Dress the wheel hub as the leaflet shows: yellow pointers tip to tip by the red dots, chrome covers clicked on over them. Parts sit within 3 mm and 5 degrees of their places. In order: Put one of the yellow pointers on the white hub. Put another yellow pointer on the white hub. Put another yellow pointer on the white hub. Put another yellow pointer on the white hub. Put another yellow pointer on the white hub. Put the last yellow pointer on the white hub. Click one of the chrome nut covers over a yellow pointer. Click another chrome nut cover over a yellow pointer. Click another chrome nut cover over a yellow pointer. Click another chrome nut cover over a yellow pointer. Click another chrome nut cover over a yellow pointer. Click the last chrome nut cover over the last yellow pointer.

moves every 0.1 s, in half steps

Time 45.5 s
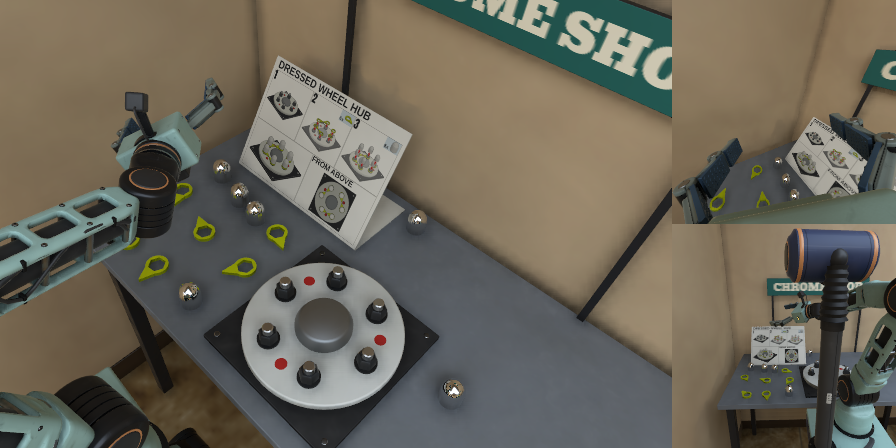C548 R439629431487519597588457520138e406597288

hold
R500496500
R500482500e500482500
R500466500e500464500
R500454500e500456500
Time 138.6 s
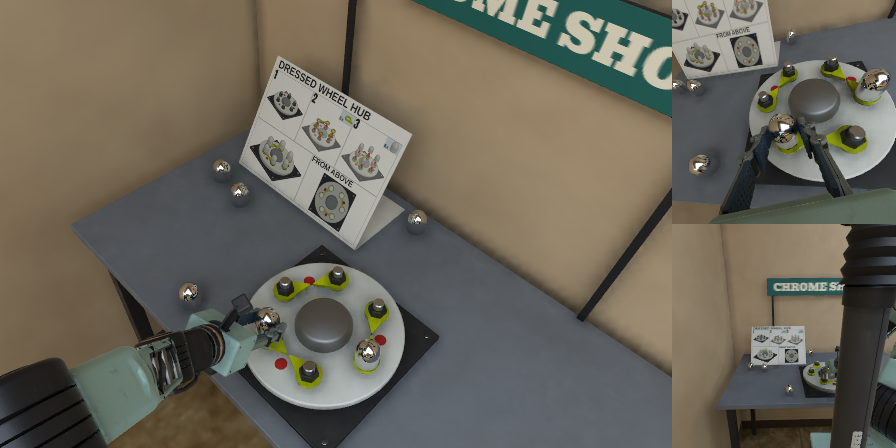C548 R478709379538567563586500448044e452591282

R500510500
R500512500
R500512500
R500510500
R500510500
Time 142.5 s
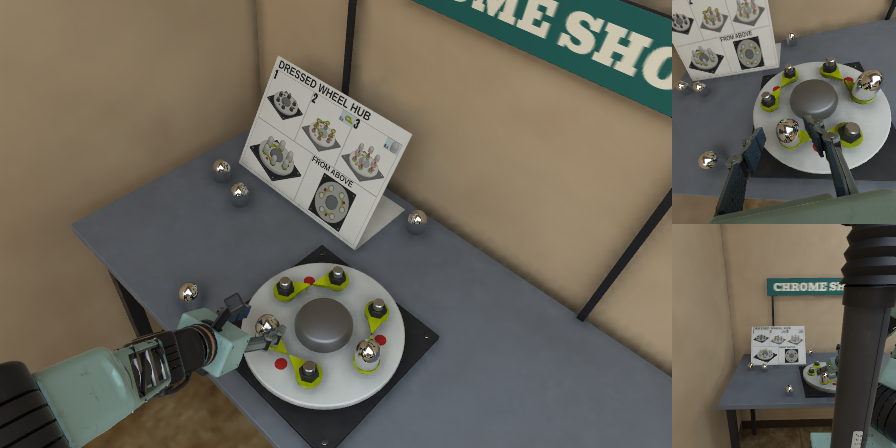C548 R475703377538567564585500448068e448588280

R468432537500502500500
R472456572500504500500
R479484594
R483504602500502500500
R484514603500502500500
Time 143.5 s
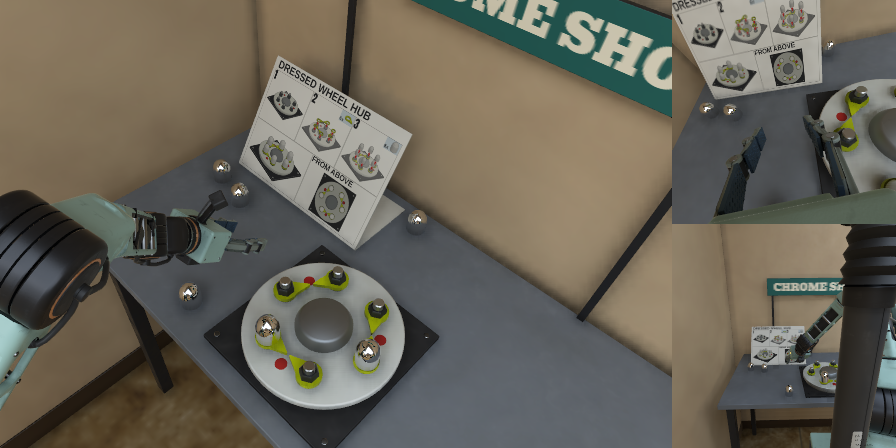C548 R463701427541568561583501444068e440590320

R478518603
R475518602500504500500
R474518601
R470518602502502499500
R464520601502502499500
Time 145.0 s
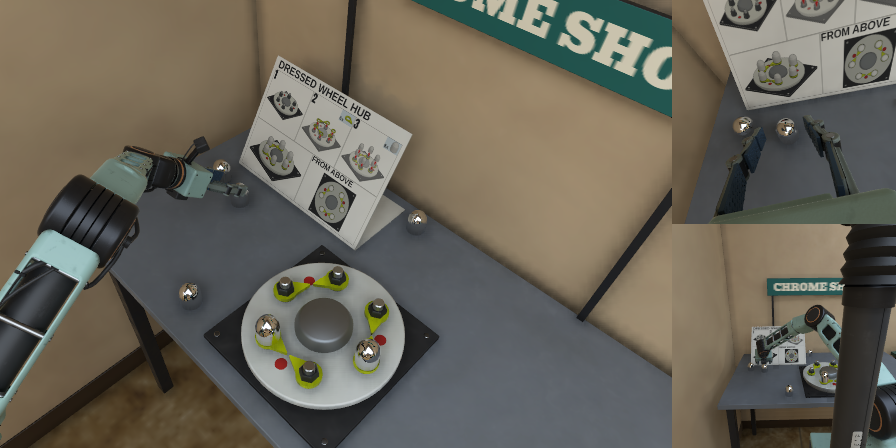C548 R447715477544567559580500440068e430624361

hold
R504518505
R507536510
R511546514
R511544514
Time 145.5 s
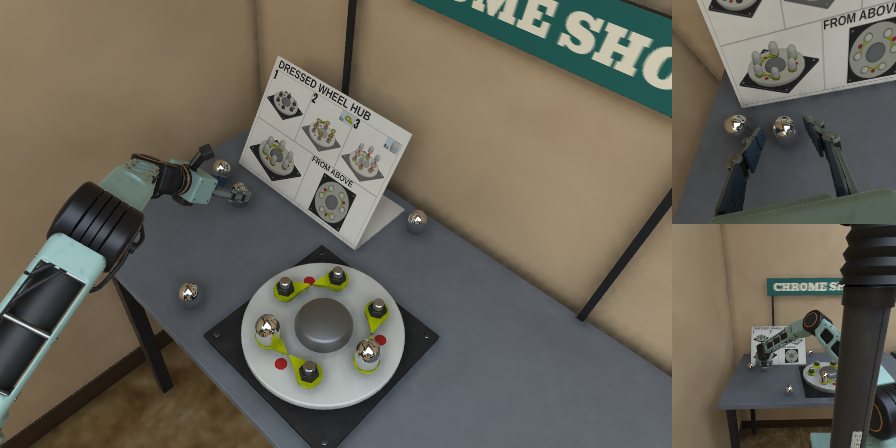C548 R449722479545567559580500440068e430629363

R508542514
R508534514
R507522510500500497500
R506514505
hold
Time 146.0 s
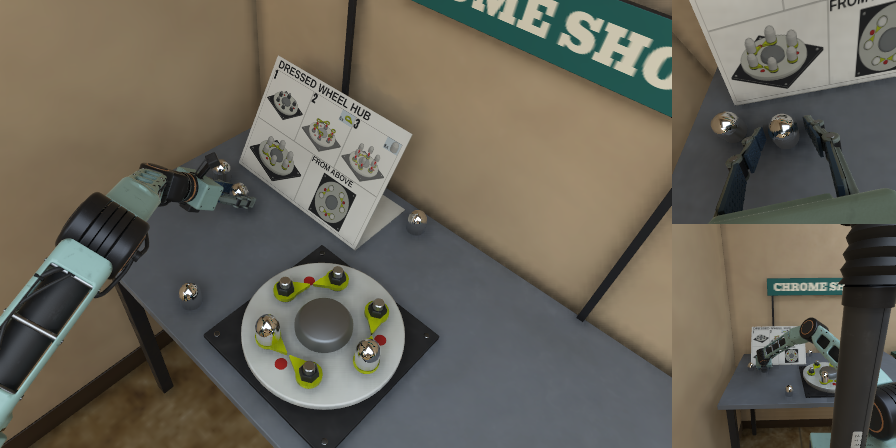C548 R450729482545567559580499440068e429636366

R500502500
R499500498500500500460
R500500500500500500460
R500500500500500500460
R500502500501500502460
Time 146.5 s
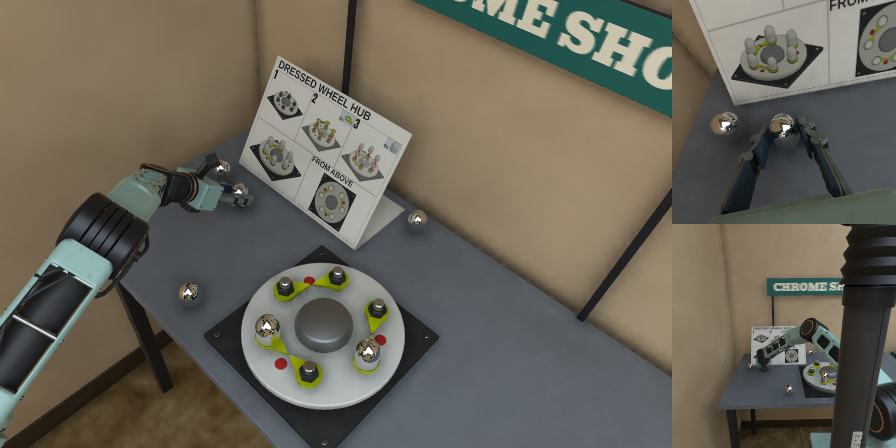C548 R450729482545567559580500440045e429637366

R500502500501500502460
R500502500498500501490
R500502500498500501490
R500502500500500500490
hold
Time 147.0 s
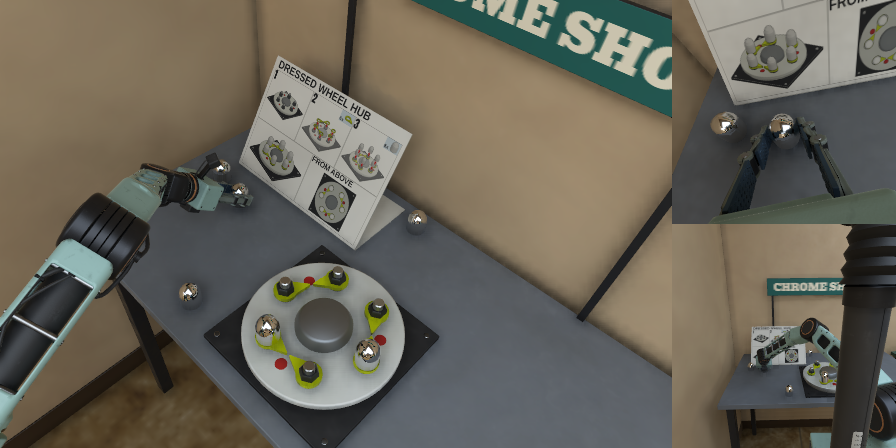C548 R450729482545567559580500440044e430637366

hold
hold
hold
R502484496
R506464488
R516444468500496500500
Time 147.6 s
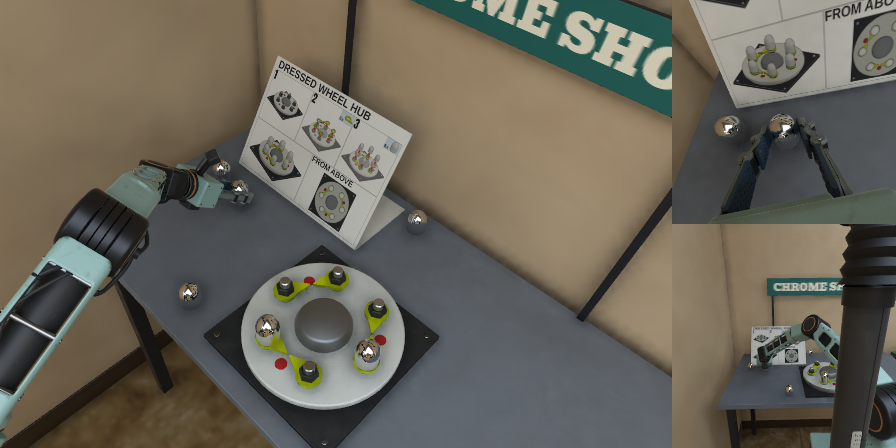C548 R451725480545567560580500440044e430633365

R524438443500492500500
R534442423500490500500
R540452411498490501500
R544466406498490501500e543430419
R544472403497490500500e542440417
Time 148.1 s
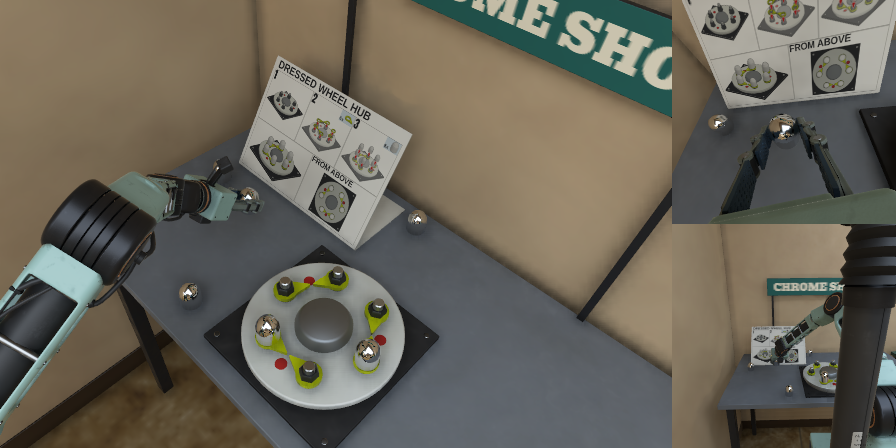C548 R461712458539566564585500448044e441612347

R544478400499488498500e537446413
R544480400500488500500e534452410
R544482403498488501500e533460409
R545482402498488501500
R544482400500488500500
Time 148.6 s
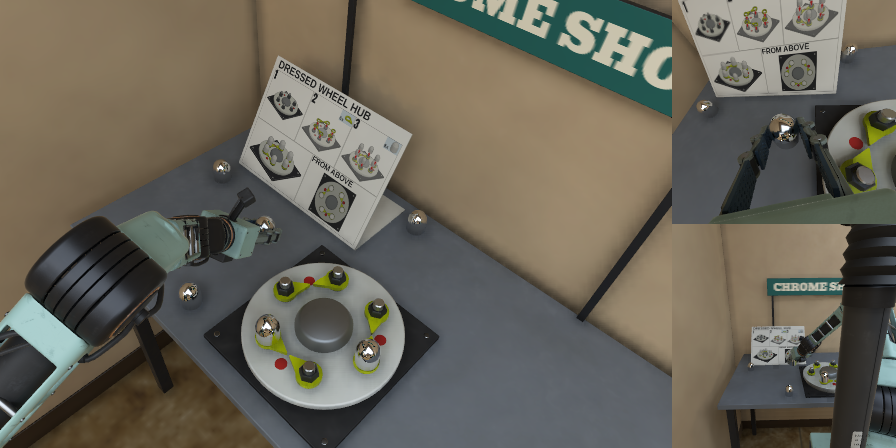C548 R473706431532566567590499457044e451600322

R544484400500488500500
R542486404500488500500
R540490411500490500500
R532496430500492500500
R522502453500494500500
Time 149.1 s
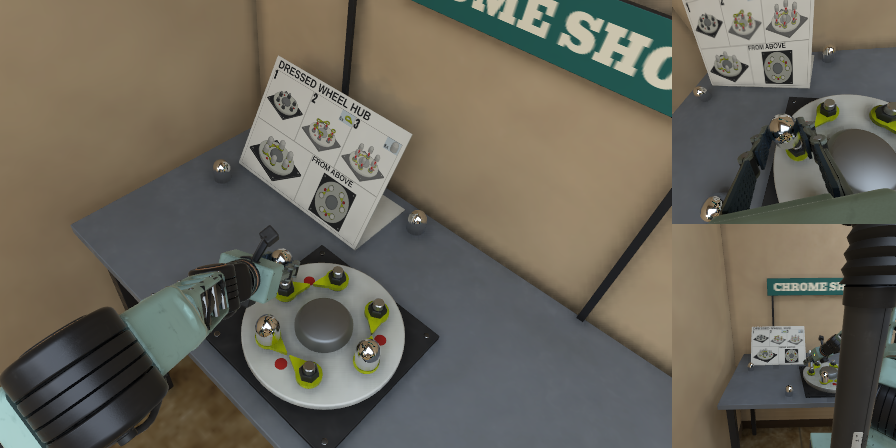C548 R483703409526566570594499466044e457597296

R513508475
R506510488500498500500
R502506496
hold
hold
hold
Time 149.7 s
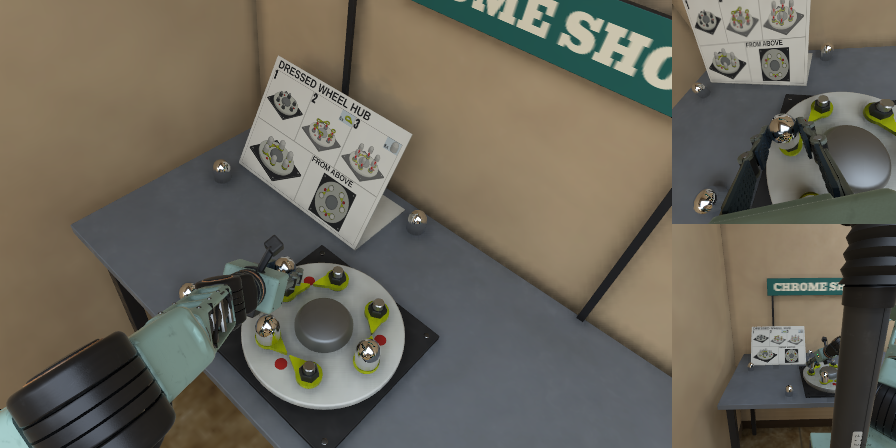C548 R485705406525566571594499467044e459599292

R500502500
R500506500
R501510502
R501512502497500500500
R500512500
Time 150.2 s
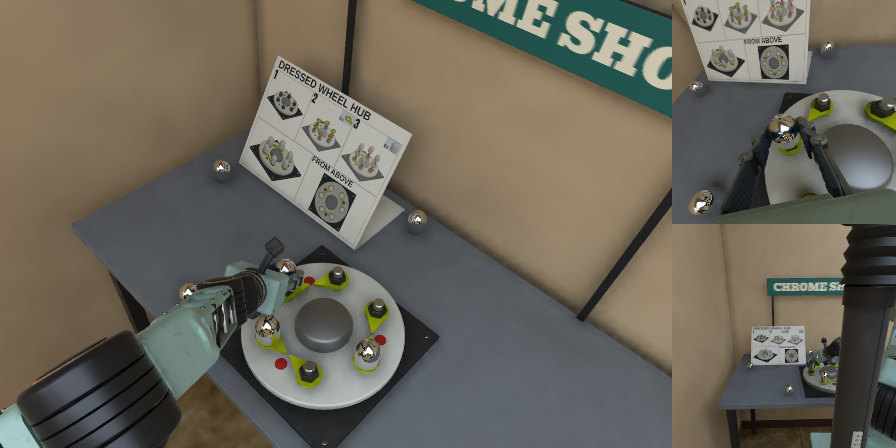C548 R485707406525567570595499467044e460600293

R500512500
R500512500
R500512500
R500510500
R502510499
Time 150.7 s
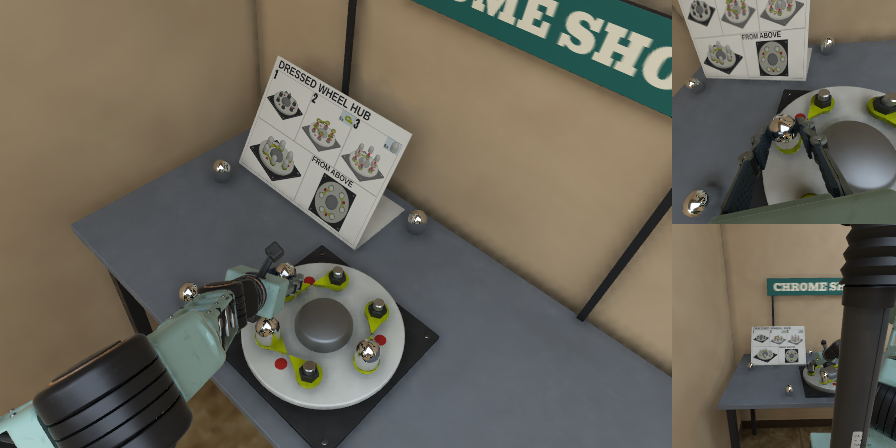C548 R485710406525567570594499467044e462602294

R500512500
R500512500
R500510500
R500510500
R500512500
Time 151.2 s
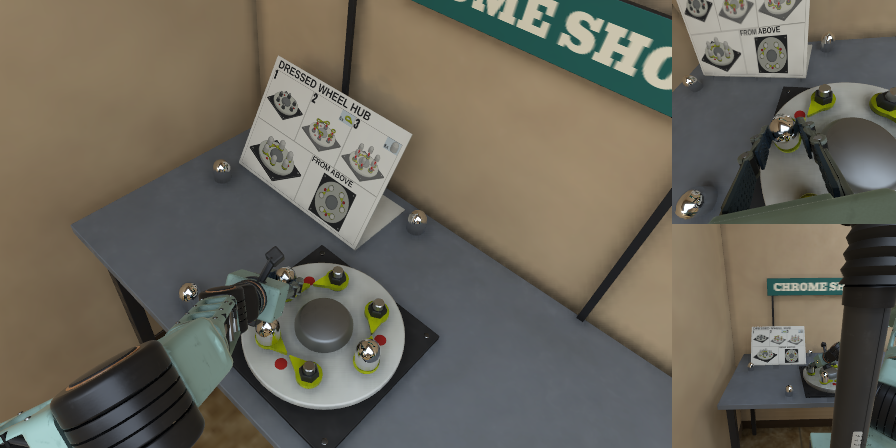C548 R485713406525567570594499467044e464605294

R500512500
R500510500
R500512500
R500516500
R500520500
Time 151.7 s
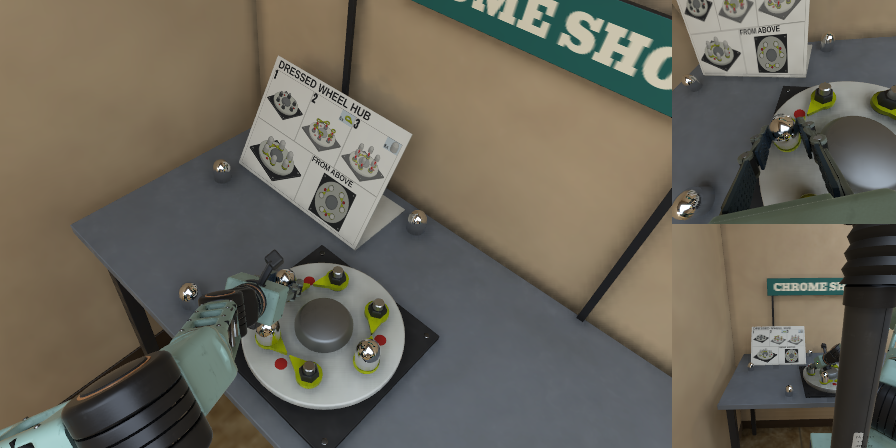C548 R485714406526566571594498467044e466608293

R501526502
R501528502
R501502502498500501500
hold
hold
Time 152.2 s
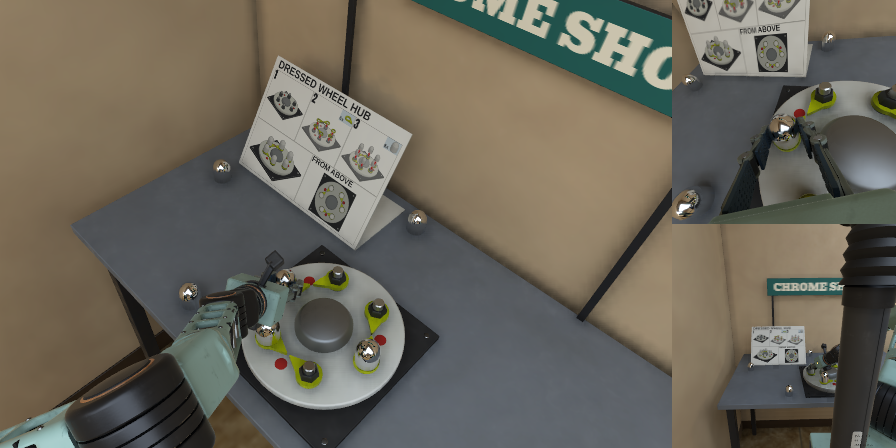C548 R485714406525566571595499467044e466608292

hold
hold
hold
R501498502498500501500
R501494502
hold
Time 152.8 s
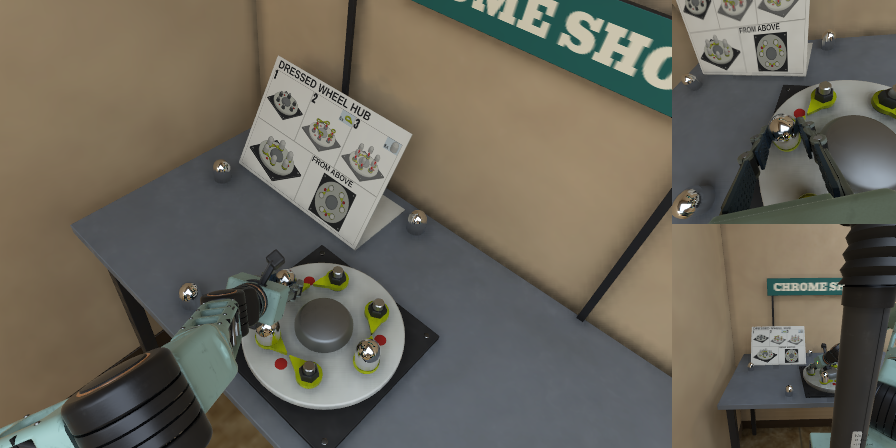C548 R485714406525567570595499468044e466607293

hold
R500500500
hold
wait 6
R500500500500500500524
R500496500
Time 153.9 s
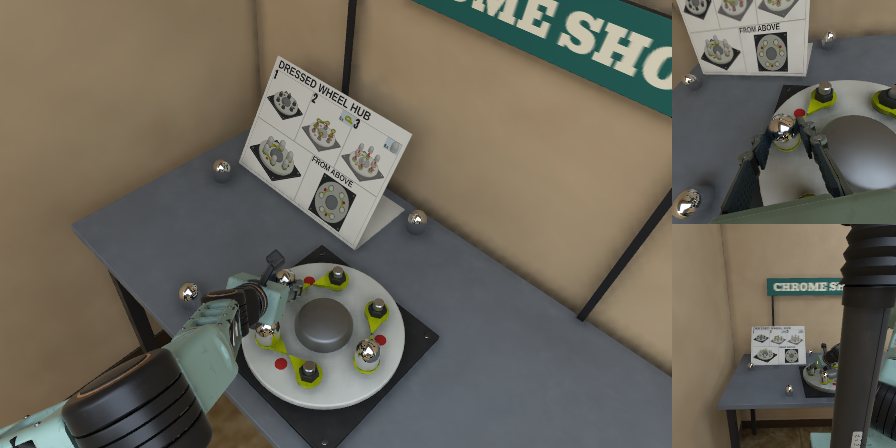C548 R485714406525567570595499468046e466607293

R500494500
hold
hold
hold
R499496498
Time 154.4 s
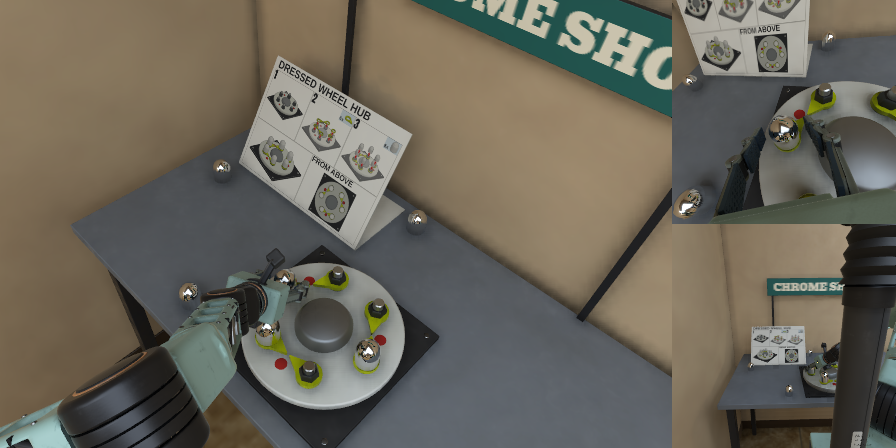C548 R485713406525567570595499468069e465606293

R497484492
R491466485
R475448474500498500500
R458436465498494501500
R432448467498490501500
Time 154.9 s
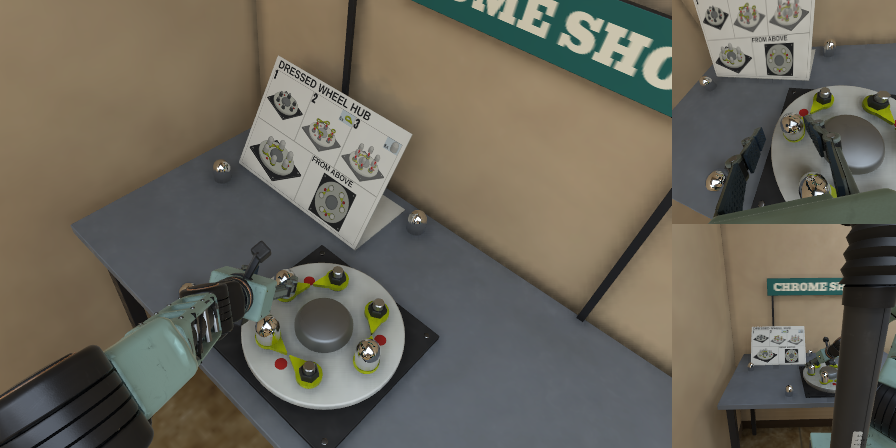C548 R478701400523567571595499470069e457596287

R412468474497486500500
R402496485496482501500
R398516493497480502500
R398532498497478502500
R401540503497480502500
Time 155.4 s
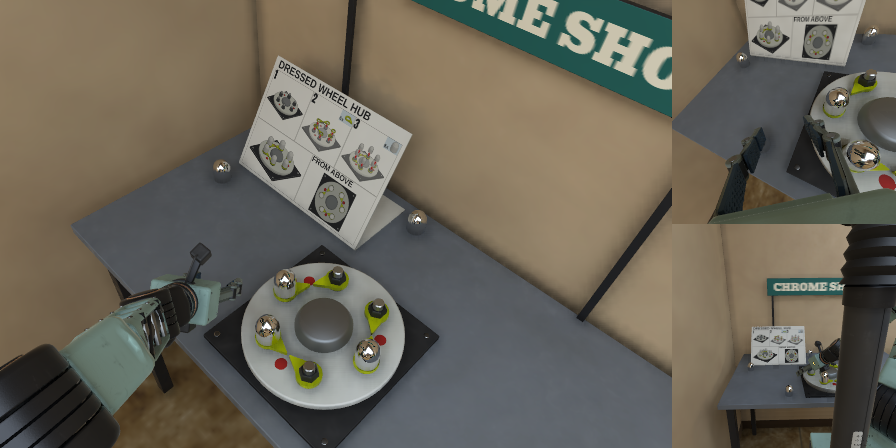C548 R451704396510569571599499487069e452592285

R411546508497482502500
R422546510497484502500
R446540512498488501500
R470532510498494501500
R486522508498496501500e513516523
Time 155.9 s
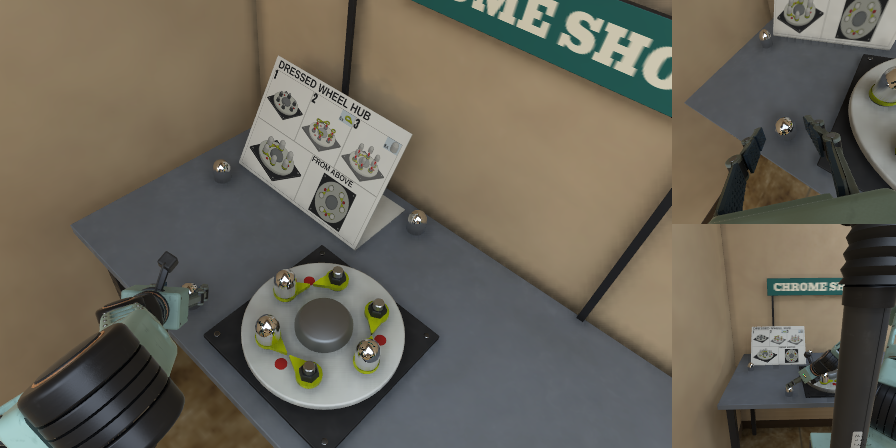C548 R435714399502571571600500497069e460600294

R496514505e505508514
Re502504506
hold
hold
R498502501
R499516508
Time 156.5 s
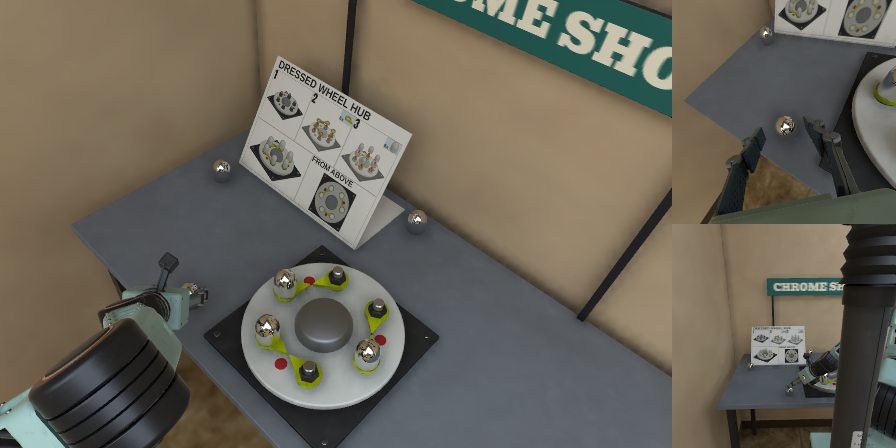C548 R435715399501571570600500498069e461601296

R501532514
R503542520
R501544522
R499540518
R499532516502500499500
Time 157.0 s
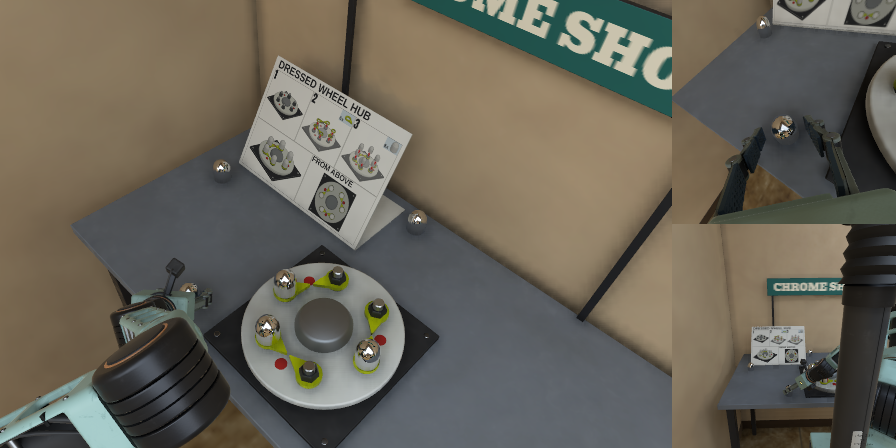C548 R435726405501571570600500498069e468613304

R501522512
R500514507
hold
R500502500
R500500500500500500460
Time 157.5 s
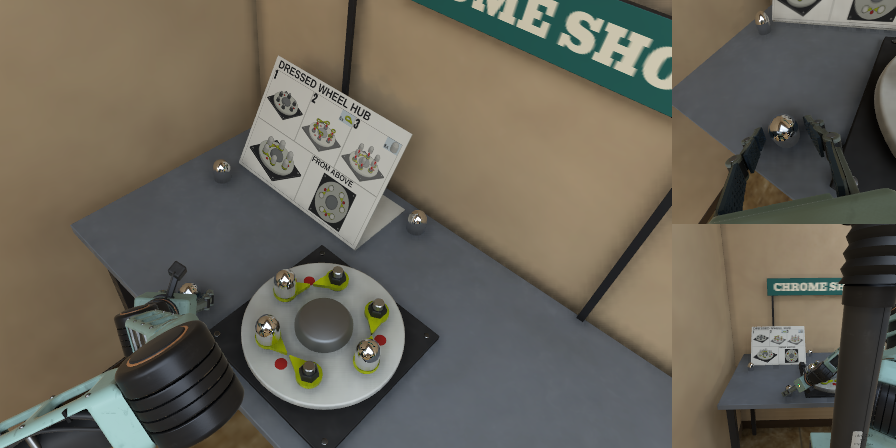C548 R435729406502570571600500498069e470617306

R500500500500500500460
R500500500500500500460
R500500500500500500460
R500500500500500500460
R500500500500500500490
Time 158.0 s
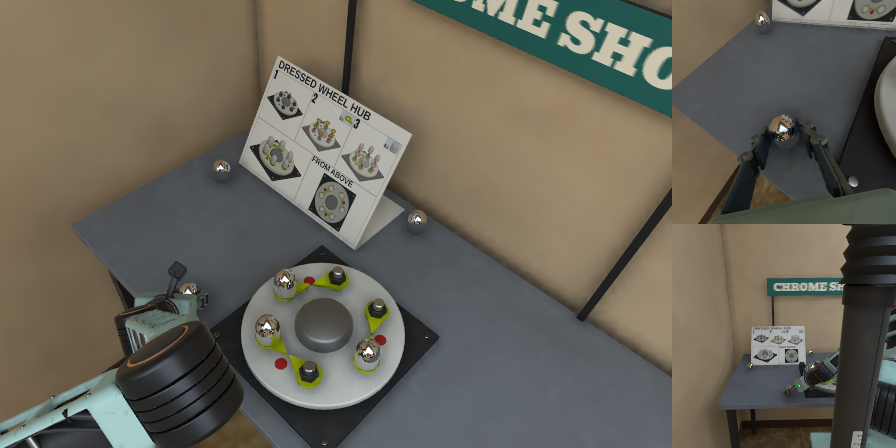C548 R435729406502570571600500498045e470617306

R500500500500500500490
R500500500500500500490
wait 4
R500482500
R502462499500502500500
R508436494500504500500
R517418489500506500500
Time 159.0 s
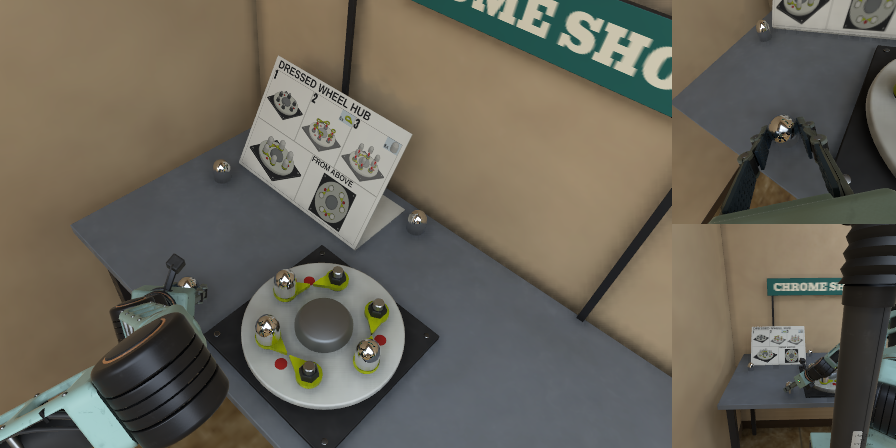C548 R436721406503570571600500497045e466609303

R531408478500512500500
R544412469500518500500
R557428459501526502500e422424444
R569442449501532502500e427438448
R577460443500534500500e442456454
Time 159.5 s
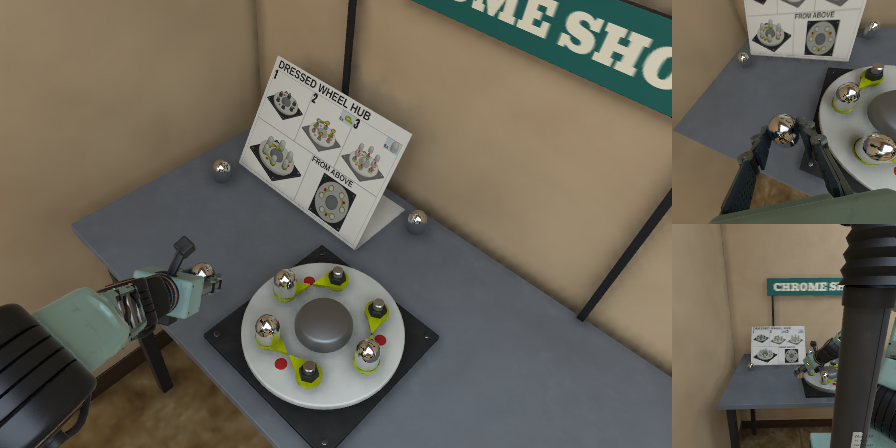C548 R449700396516571569597500477045e446586289

R585472440500536500500
R585486440500536500500
R584494438499538498500
R584498438499538498500
R584498438499538498500
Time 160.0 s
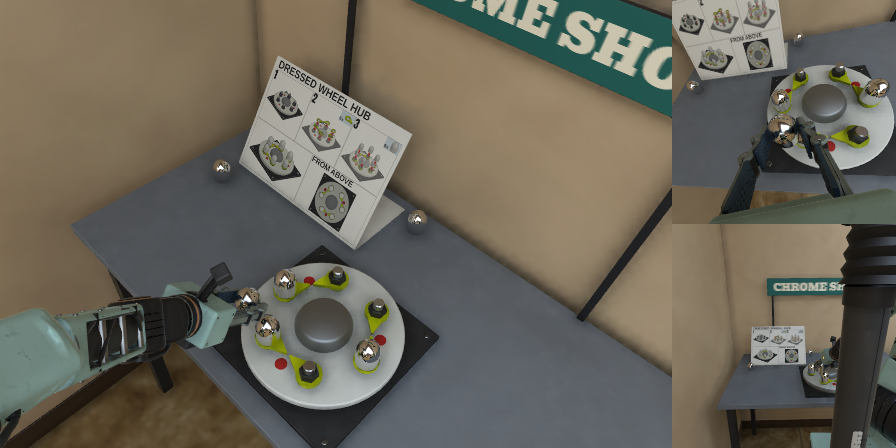C548 R470696381536571561586500449045e437581281

R585502437500536497500
R581506438500536500500
R578514440500536500500
R568522447499532498500
R550530464499522498500
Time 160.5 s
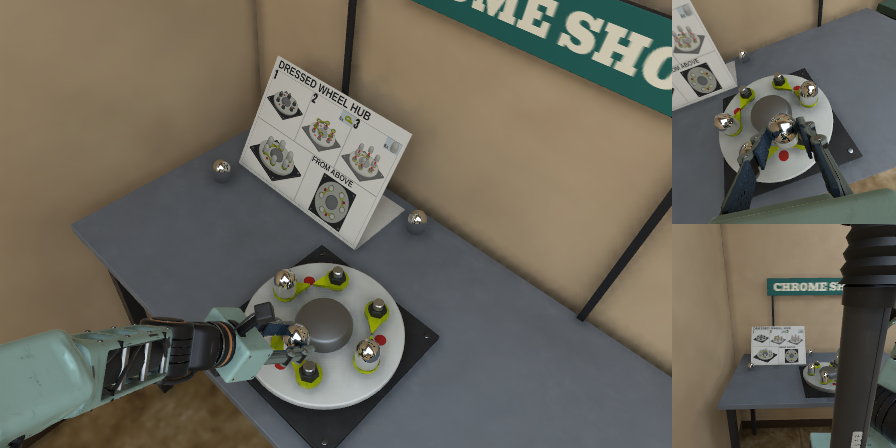C548 R494699364556570544562500422045e439582279

R529530478500514500500
R511524491
R503514498
R500506500
hold
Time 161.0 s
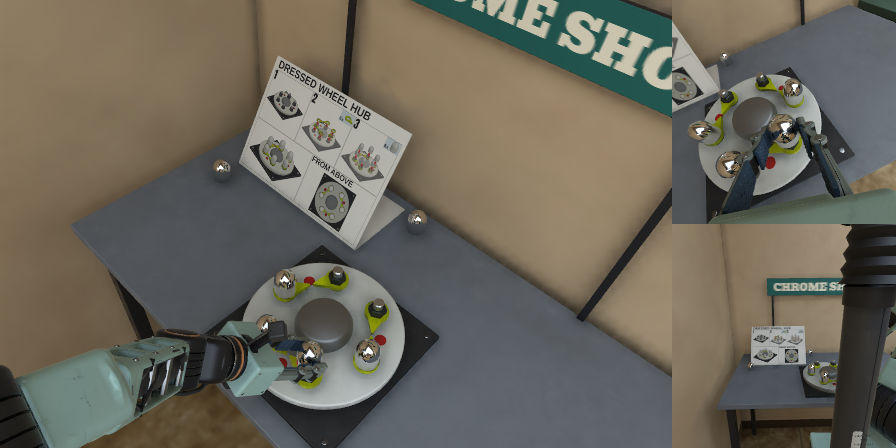C548 R498704361558570541557500418045e446587278

hold
R500502500
R500508500
R500510500
R500510500
R500512500
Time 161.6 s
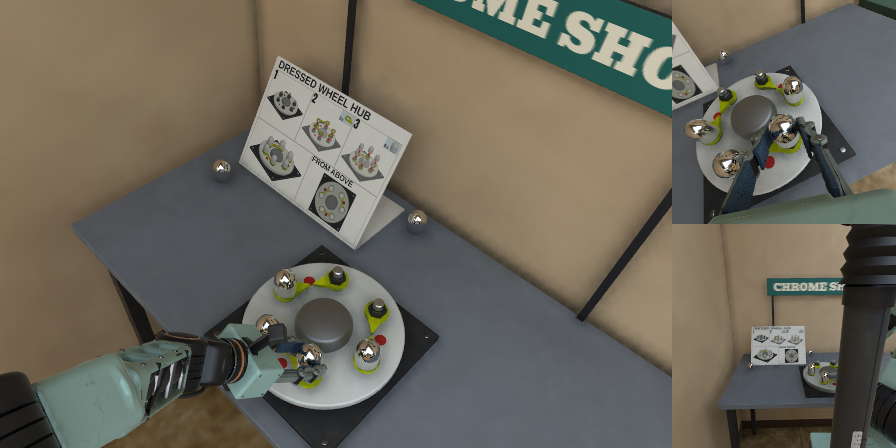C548 R498707361558570541557500418045e448588278

R500512500
R500510500497500500500
R500510500
R500510500
R500510500
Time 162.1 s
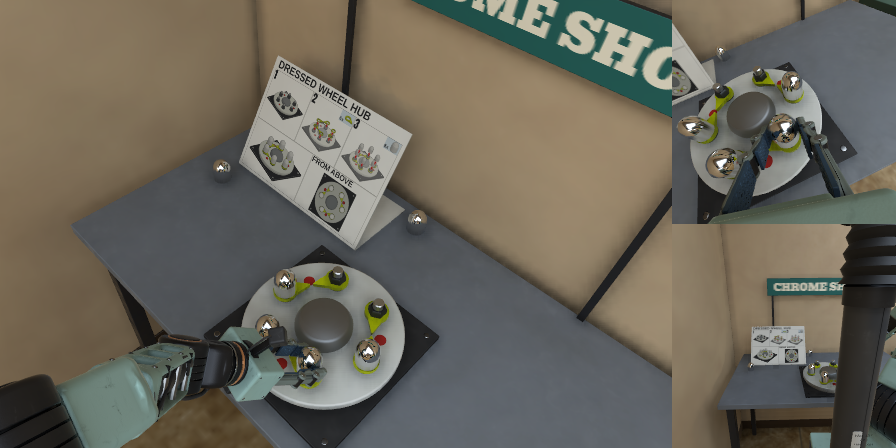C548 R498710361558571540557499418045e451591279

R500510500
R500510500
R500512500
R500512500
R500510500
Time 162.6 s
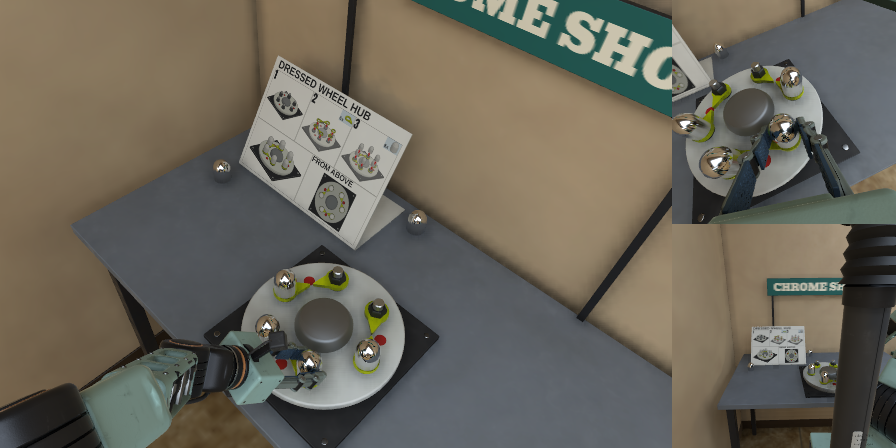C548 R498713361558571540557499418045e454594279

R500510500
R500510500
R500510500
R500510500
R500512500
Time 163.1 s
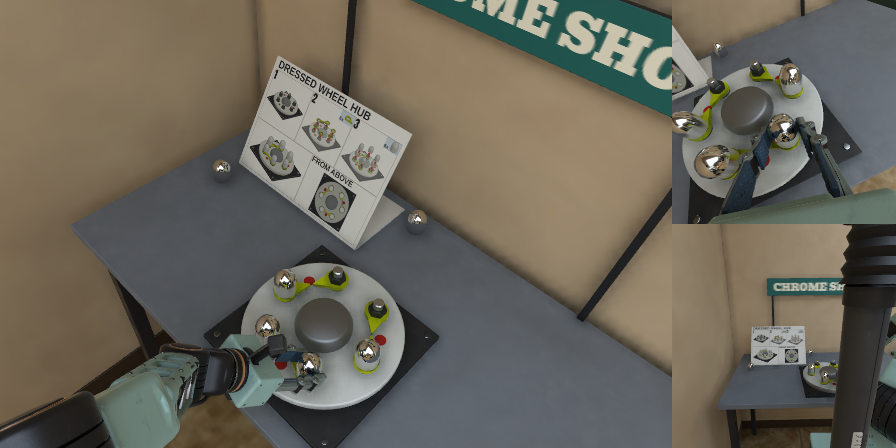C548 R498714361559570540557499418045e456596279

R500518500
R500522500
R500526500
R501502502500500500500
R501502502500500503500
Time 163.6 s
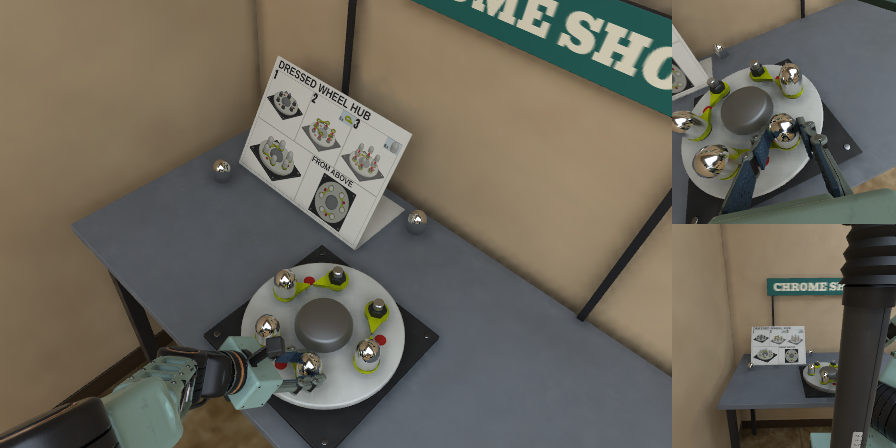C548 R498715361560569541557499418045e457597278

hold
hold
hold
hold
R500498500500500503500
R500494500
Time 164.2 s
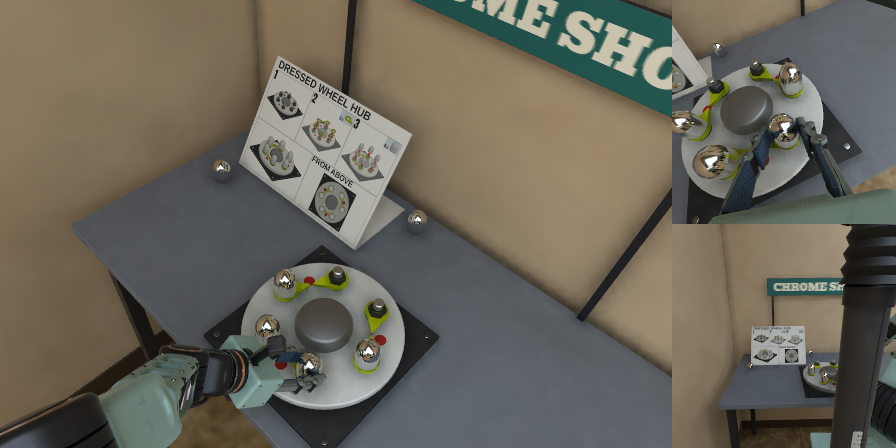C548 R498715361559570540557499418045e457596279

R500494500500500503500
hold
hold
R500500500500500500500
hold
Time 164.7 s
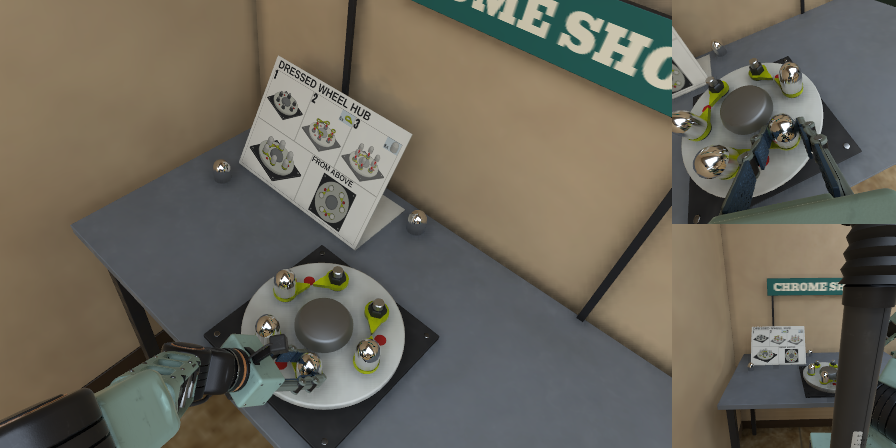C548 R498715361558571540557499418045e456596279

hold
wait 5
R500500500500500500523
R500498500
R500496500
R500496500
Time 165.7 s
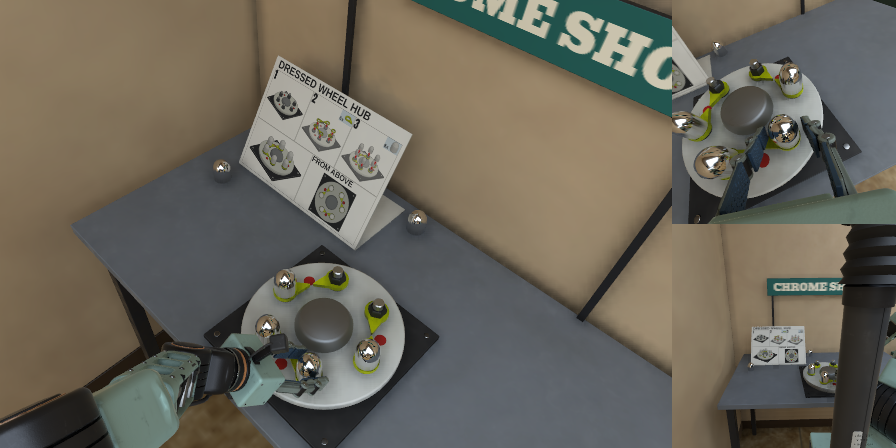C548 R498714361558571540557499418066e455595279

R498498501502500499500
R500490500
R499476498
R499452498
R500430500
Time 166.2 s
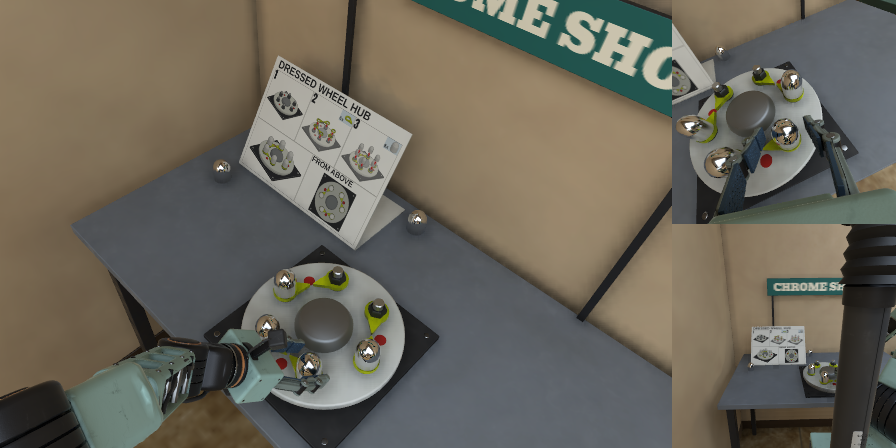C548 R498709361558570540557500418068e450590279

R500418500
R500416500
R500430500
R498450501
R500470500
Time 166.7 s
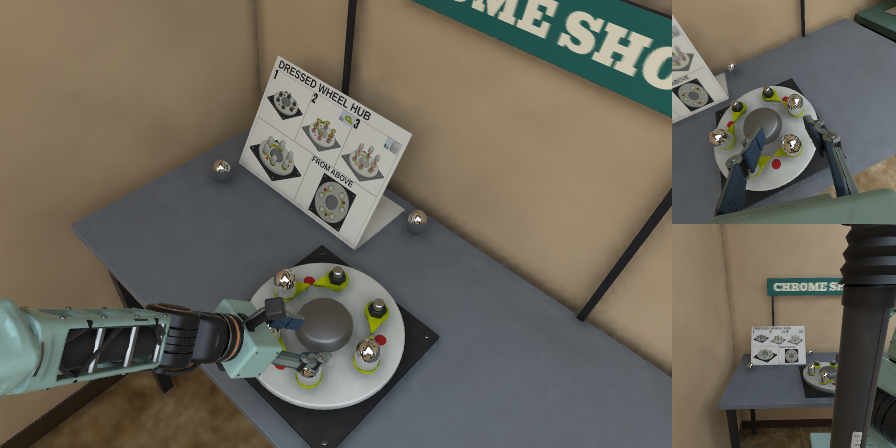C548 R497689361558571540557499418068e425575283

R502482499
R503492500
hold
R500500500
hold
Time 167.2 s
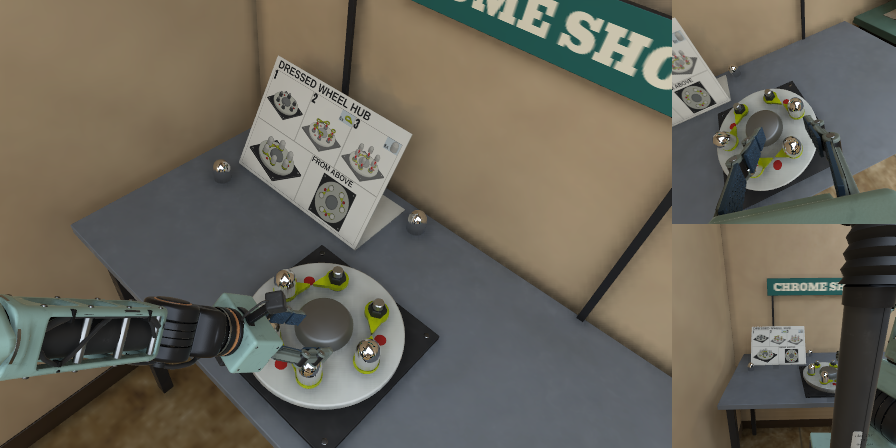C548 R498687361558571540557499418068e421573284

hold
B505500500
B518500500
B534500500
B546500500
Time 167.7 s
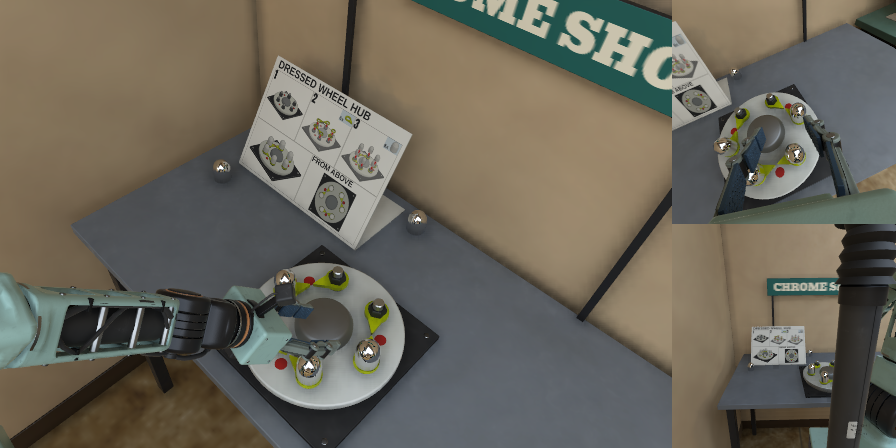C548 R503686366559570540557499418068e426573289

B551500500
B549500500
B541500500
B527500500
hold
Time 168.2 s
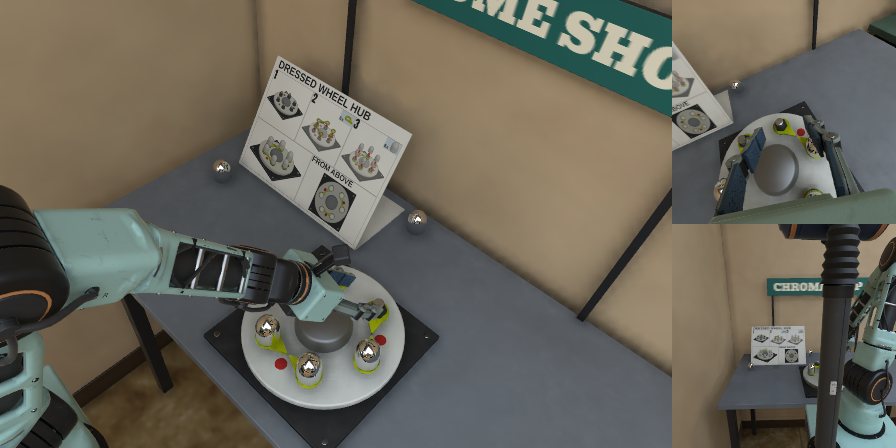C548 R520687383558571540557499418068e443573305

hold
hold
hold
hold
hold
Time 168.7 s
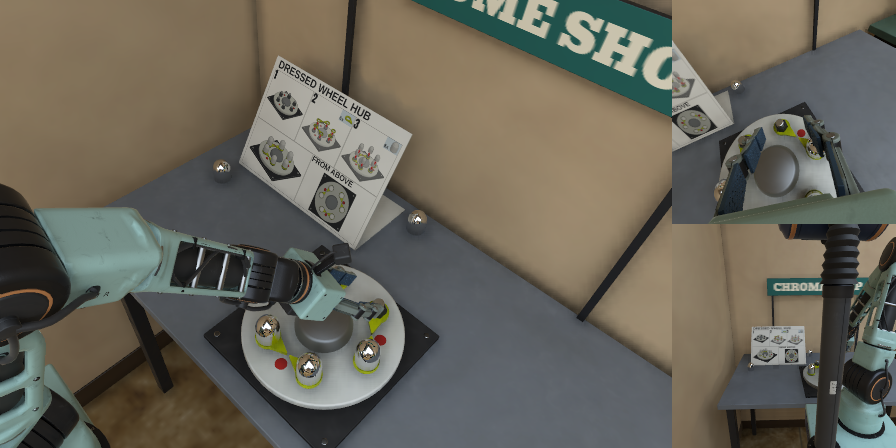C548 R519687382558571540557499418068e443573305

R501500502
R509506515500496500500
R517512532502490499500
R530520555503482498500
R542524571503476498500
